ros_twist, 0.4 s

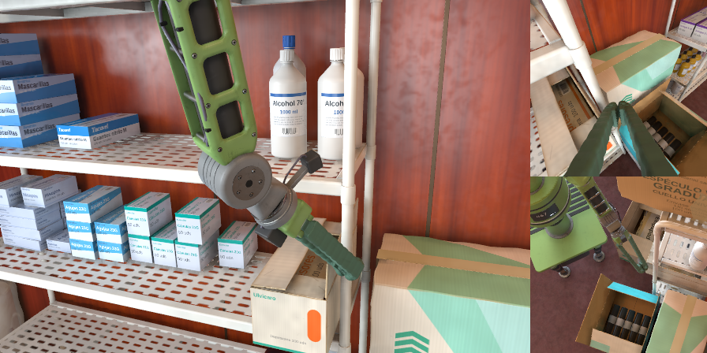R 684 329 977, 69 18 -70, 25 -97 -1, 0. Camera 287 -228 1361, 38 87 -30, 91 -41 -4

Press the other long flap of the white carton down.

twist: {linear: {x: -0.040, y: 0.096, z: -0.029}, angular: {x: -0.01, y: -0.03, z: 0.15}}
gripper: {position: 0.000}
